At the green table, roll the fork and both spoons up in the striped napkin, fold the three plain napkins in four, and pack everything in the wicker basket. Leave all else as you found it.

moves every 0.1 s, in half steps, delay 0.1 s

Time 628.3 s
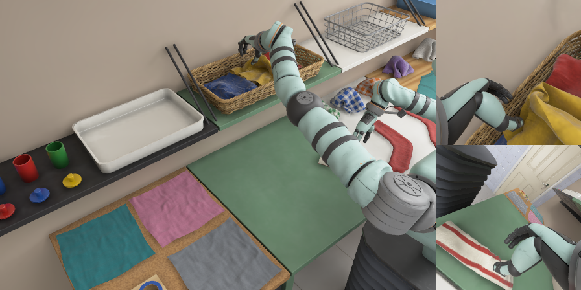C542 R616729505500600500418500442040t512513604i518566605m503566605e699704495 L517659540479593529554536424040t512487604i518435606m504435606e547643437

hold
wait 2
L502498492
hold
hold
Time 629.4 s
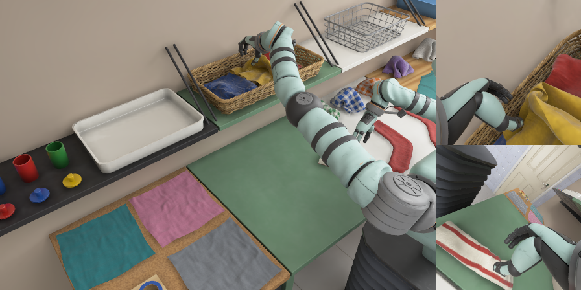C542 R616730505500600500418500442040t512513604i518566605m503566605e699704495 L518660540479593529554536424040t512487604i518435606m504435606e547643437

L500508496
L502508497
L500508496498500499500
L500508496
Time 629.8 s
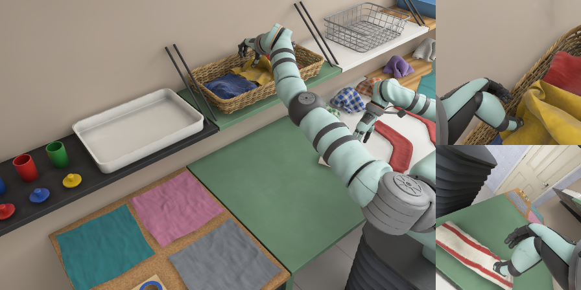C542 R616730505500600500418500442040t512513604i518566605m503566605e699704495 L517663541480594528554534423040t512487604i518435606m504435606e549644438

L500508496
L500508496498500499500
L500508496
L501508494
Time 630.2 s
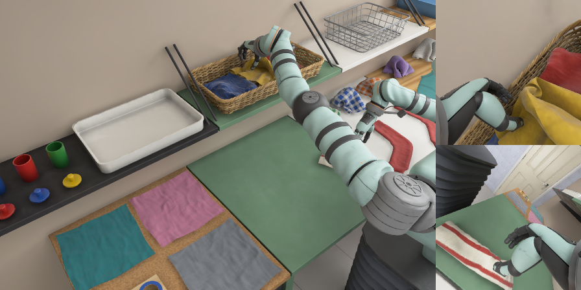C542 R616730505500600500418500442040t512513604i518566605m503566605e699704495 L517665542480594527554533423040t512487604i518435606m504435606e552644439

L501508491499500497500
L500508493
L501508494
L502508492
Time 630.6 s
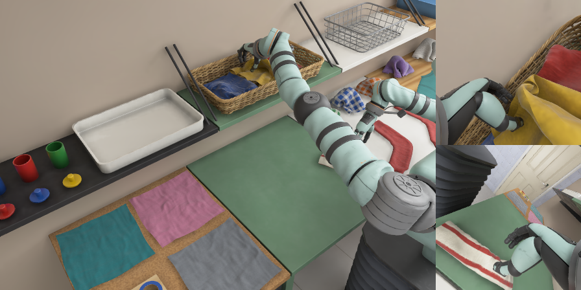C542 R616729505500600500418500442040t512513604i518566605m503566605e699704495 L517667542482595526555532423040t512487604i518435606m504435606e552645439

L501508491
L500510493498500499500
L500510493
L502506492
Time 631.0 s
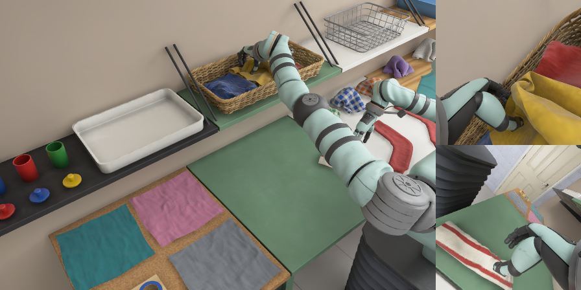C542 R616729505500600500418500442040t512513604i518566605m503566605e699704495 L517670542482595525555531422039t512487604i518435606m504435606e551646439

L501504491
L501502494
L501502494
hold
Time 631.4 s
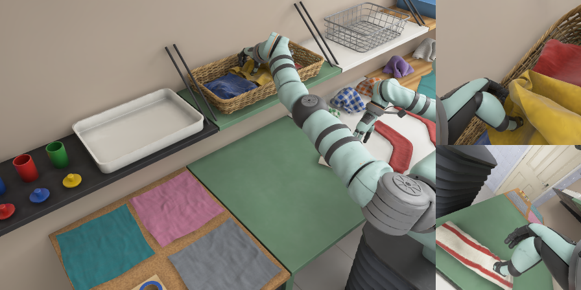C542 R616729504500600500418500442040t512513604i518566605m503566605e699704495 L517671541482595525555531422039t512486604i518435606m504435606e551647439

hold
L499498495t501502501
Lt501503501
hold
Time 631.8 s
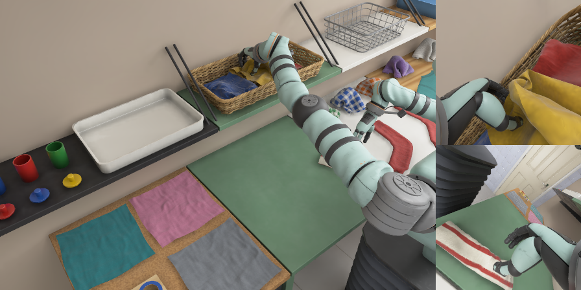C542 R616730505500600500418500442040t512513604i518566605m503566605e699704495 L517671541482595525555531422039t513486605i518435606m504435606e551647439

hold
L501500494t501503500
hold
Lt500495500i500506500m500506500
L501500494500500500500
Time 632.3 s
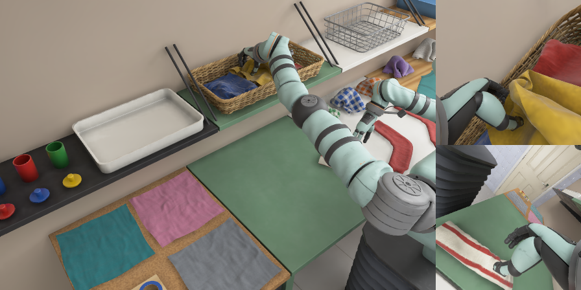C542 R616729505500600500418500442040t512513604i518566605m503566605e699704495 L517671541482595525555531422039t513486605i518435606m504435606e550647439

L502500492498500499500i500506500m500506500
L502500492t500495500i500506500m500506500
Lt500495500i500506500m500506500
L501500491498500499500t500495500i500506500m500506500
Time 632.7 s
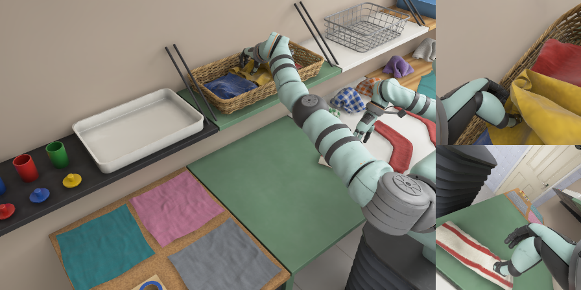C542 R616730505500600500418500442040t512513604i518566605m503566605e699704495 L518671541482595524555530422023t513480605i518444606m504444606e551647439

Lt500494500i500506500m500506500
L502498492t500495500i500506500m500506500
L503498490499498497500t500494500i500507500m500506500
Lt500494499i500507499m500506499
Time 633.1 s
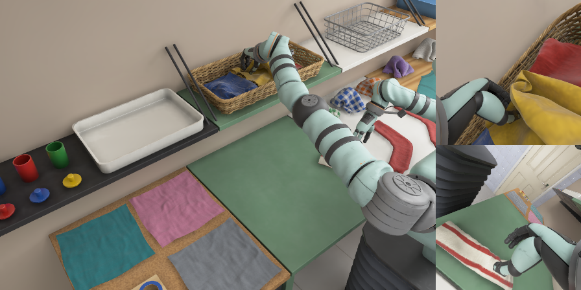C542 R616729505500600500418500442040t512513604i518566605m503566605e699704495 L518671541483596523555529422012t513474605i518450606m504450606e551647439

L502500492t500494499i500507499m500506499
L502500492t500494499i500506499m500506499
L502498489498500499500i500505499m500505500
L502498489t500495500i500505499m500505500
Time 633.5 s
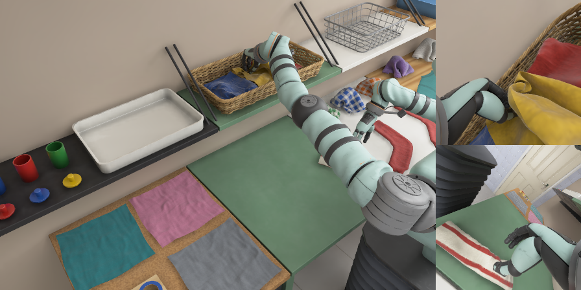C542 R616730505500600500418500442040t512513604i518566605m503566605e699704495 L518671540484596522556527422002t513470605i518456606m504456606e550647439

L503498490498500499500t500499500i499505499m500506500
Lt500496499i499502499m500502499
L502500492t501488496i499507497m500505497
Lt501481494i499510496m500506496
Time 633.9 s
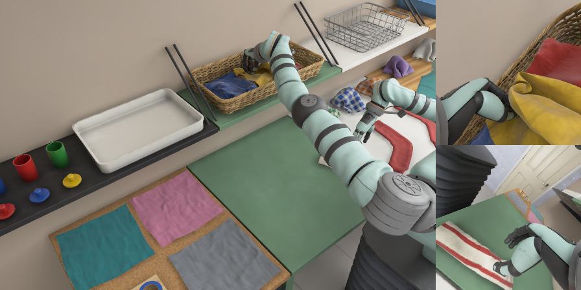C542 R616729505500600500418500442040t512513604i518566605m503566605e699704495 L519671540484596521556526422001t513471605i518457605m503458606e550647439

Lt502478492i498513495m501508496
Lm501508496
hold
Li495510495
